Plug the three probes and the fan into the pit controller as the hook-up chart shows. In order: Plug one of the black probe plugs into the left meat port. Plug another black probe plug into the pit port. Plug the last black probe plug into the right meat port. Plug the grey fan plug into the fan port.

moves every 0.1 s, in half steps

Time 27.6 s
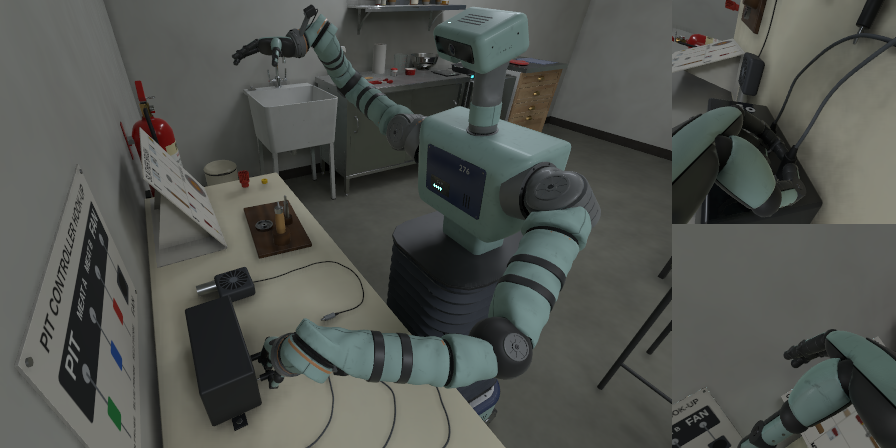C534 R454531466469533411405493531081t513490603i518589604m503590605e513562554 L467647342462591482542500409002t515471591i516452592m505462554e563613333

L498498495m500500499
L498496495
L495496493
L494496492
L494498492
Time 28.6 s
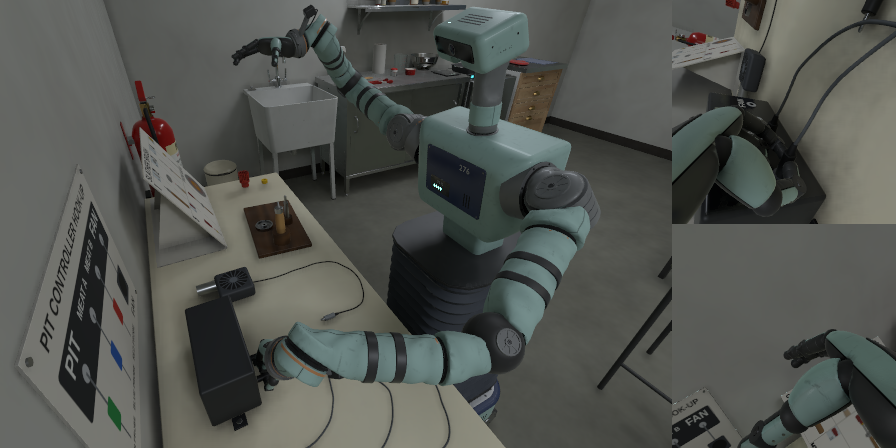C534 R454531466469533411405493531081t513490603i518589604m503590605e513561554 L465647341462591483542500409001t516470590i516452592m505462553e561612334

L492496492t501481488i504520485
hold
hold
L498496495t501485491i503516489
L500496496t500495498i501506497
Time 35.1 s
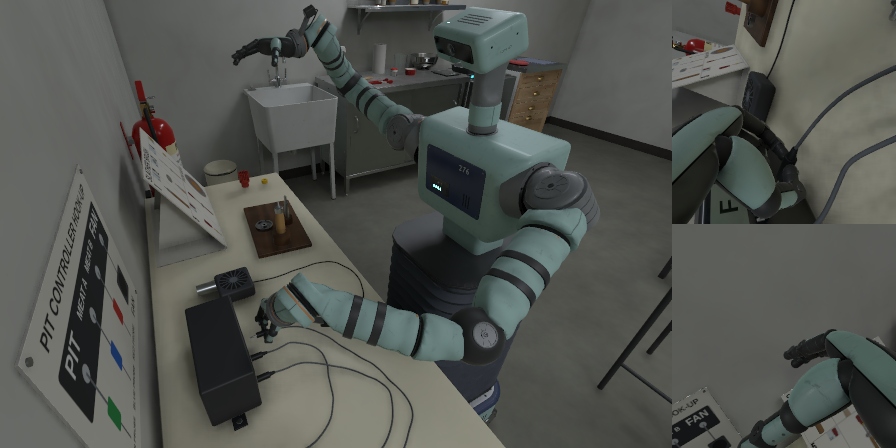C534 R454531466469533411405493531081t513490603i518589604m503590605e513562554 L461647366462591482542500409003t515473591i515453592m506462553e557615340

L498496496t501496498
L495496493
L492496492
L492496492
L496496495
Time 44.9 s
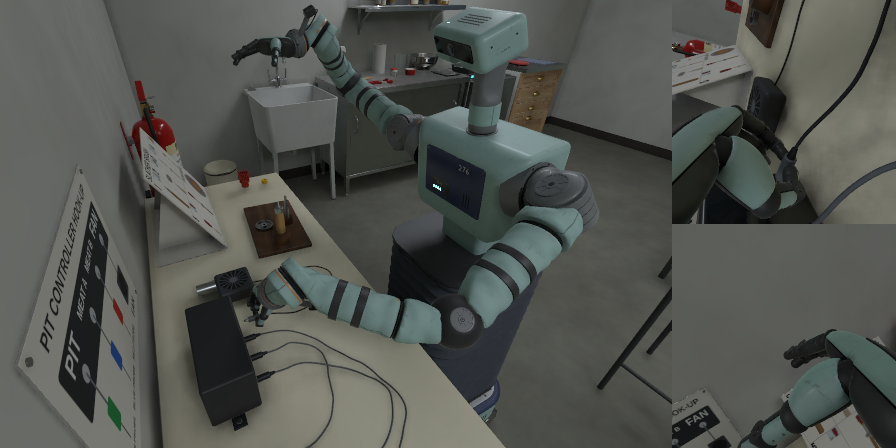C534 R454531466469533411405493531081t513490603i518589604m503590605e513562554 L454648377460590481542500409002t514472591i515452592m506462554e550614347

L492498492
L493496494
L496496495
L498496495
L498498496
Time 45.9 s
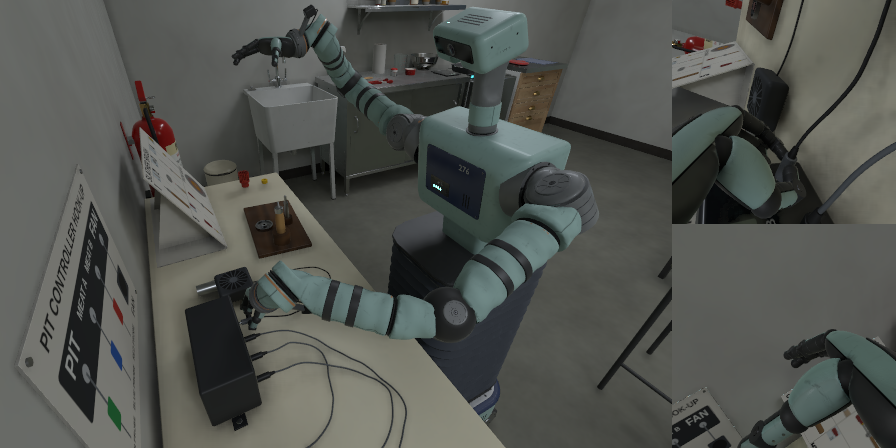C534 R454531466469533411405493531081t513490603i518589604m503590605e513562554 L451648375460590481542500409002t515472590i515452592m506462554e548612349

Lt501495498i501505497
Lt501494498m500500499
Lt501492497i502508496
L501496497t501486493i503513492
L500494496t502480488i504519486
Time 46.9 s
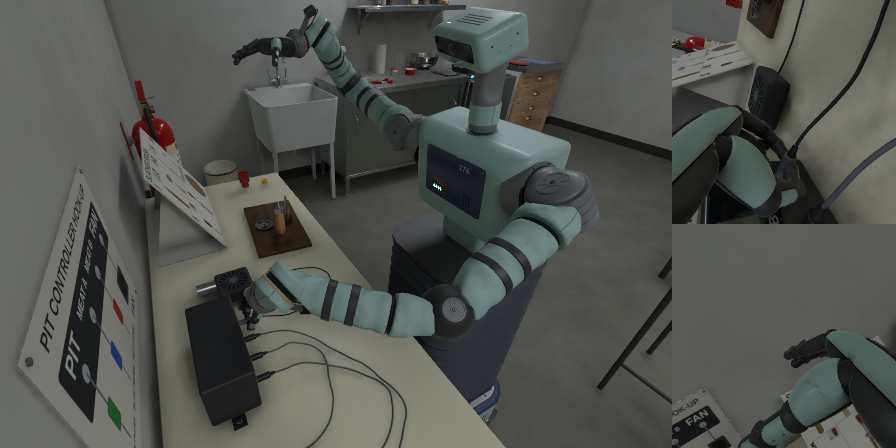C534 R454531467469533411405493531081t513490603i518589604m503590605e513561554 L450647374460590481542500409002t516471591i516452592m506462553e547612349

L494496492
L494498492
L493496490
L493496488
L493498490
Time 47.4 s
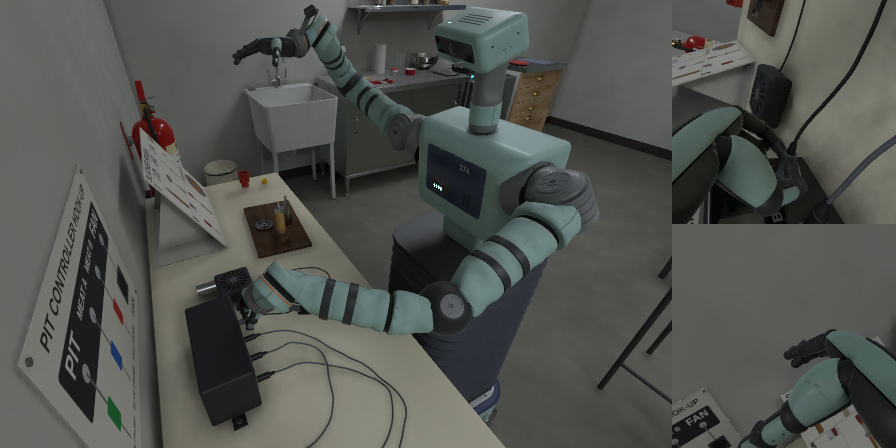C534 R454531467469533411405493531081t513490603i518589604m503590605e513561554 L449647374460590481542500409001t517471590i516452592m506462553e546611350

L496498491
hold
hold
Lt499481489
Lt499485492i503516489
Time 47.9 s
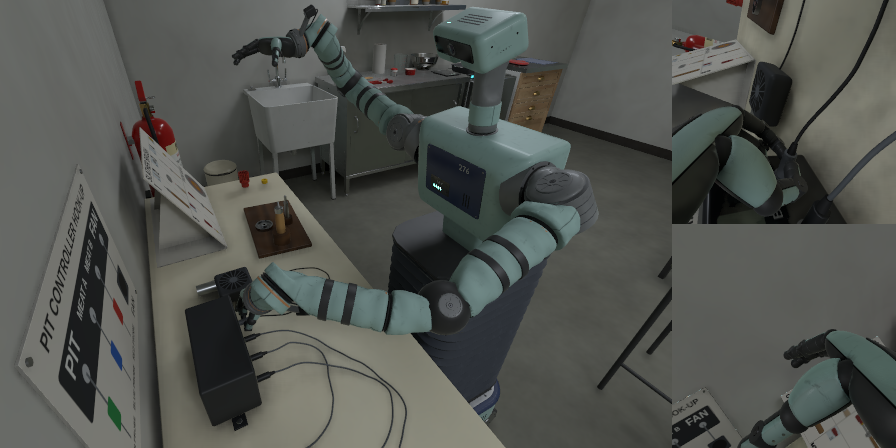C534 R454531467469533411405493531081t513490603i518589604m503590605e513561554 L449647373460590481542500409001t517471590i516452592m506462553e546611351

L504496494t500495498i501506497
L507496497t500501500i500499500
hold
L506496499t501502500i500498500
L512480502t501503500i500498500
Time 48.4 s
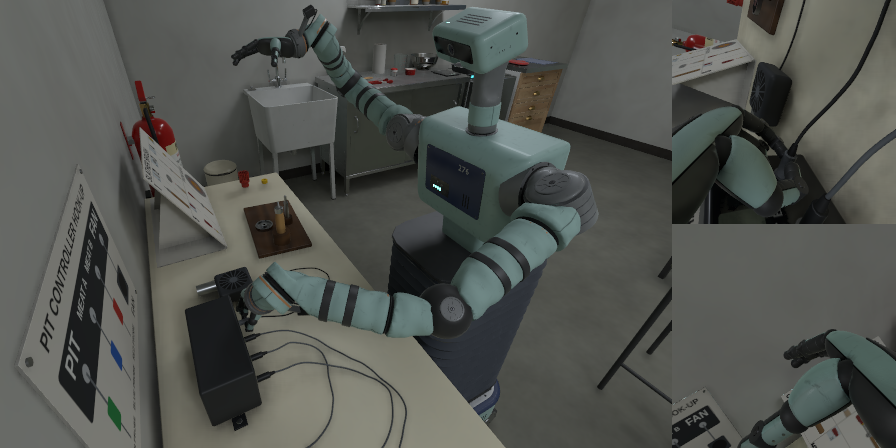C534 R453531466469534411405493531081t513490603i518589604m503590605e513561554 L450647373460590481542500409004t517472590i516449592m506462553e547611350

L515462504
L521446508t499508501i499492499m500501503
L527438512t497512500i498488499m500501506
L534436513t496516501i498483499m499501507
L538438518t497515506i498482506m499500506
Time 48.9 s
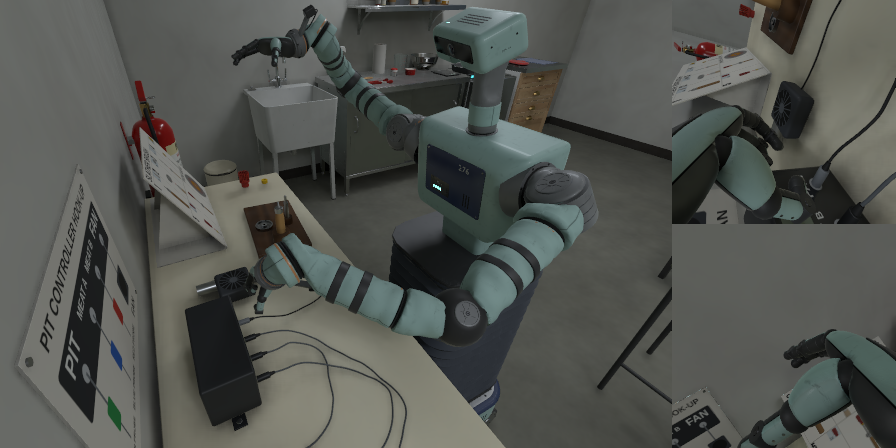C534 R454531466469533411405493531081t513490603i518589604m503590605e513562554 L456632376460590481543500409025t515486591i514435592m505464559e549608343

L544442520t498512506i499488506m500500504
L546444521t498508505i499492506m500500503
L546452521
L546458521i500499501
L540466517e510494487
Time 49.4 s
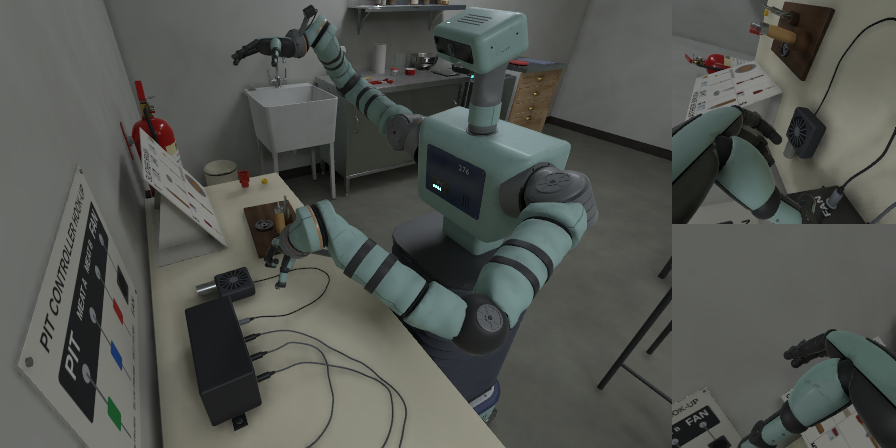C534 R454531466469533411405493531081t513490603i518589604m503590605e513562554 L468619382460589481543500409040t513497597i513424599m505464562e553603336

L532476514
L518486507
hold
hold
hold
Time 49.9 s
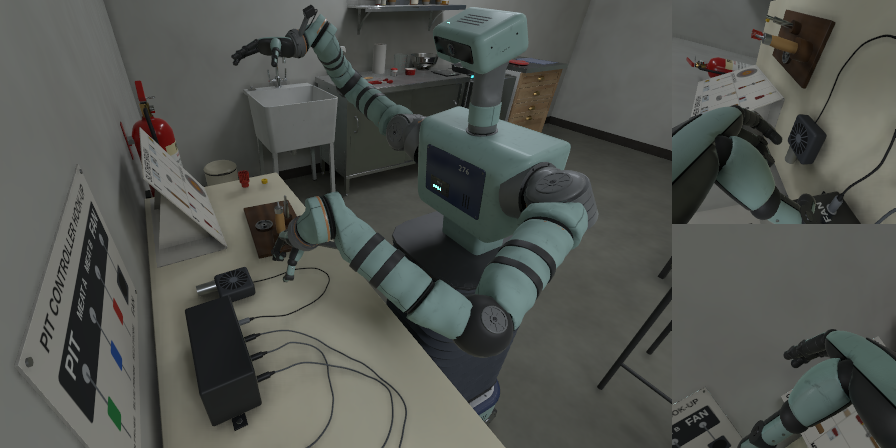C534 R453531466469533411405494531081t513490603i518589604m503590605e513562554 L471617384460590481542500409040t513497597i513424599m505464562e554603335

hold
hold
hold
hold
hold
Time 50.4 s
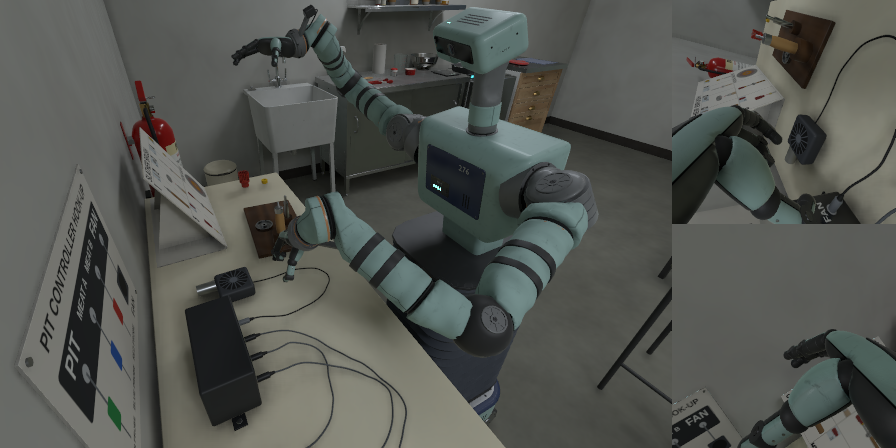C534 R454531466469533411405493531081t513490603i518589604m503590605e513562554 L471617384460590481542500409040t513497597i513424599m505464562e554603335

hold
hold
hold
hold
hold
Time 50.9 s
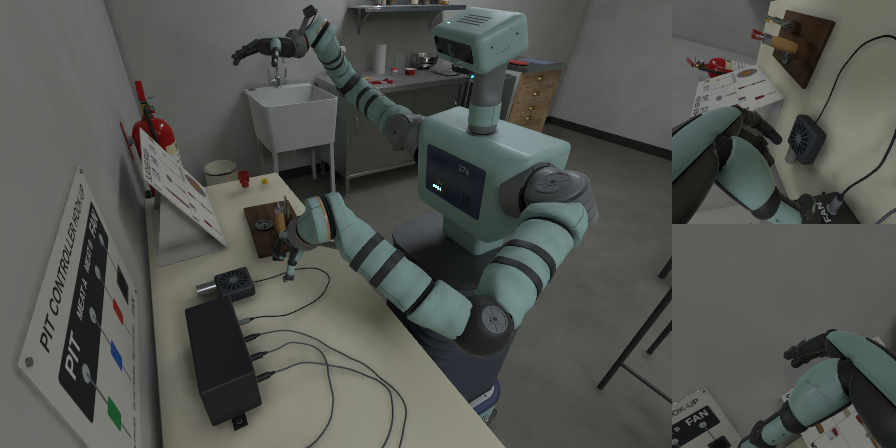C534 R454531466469533411405493531081t513490603i518589604m503590605e513562554 L471617384460590481542500409040t513497597i513424599m505464562e554603335

done
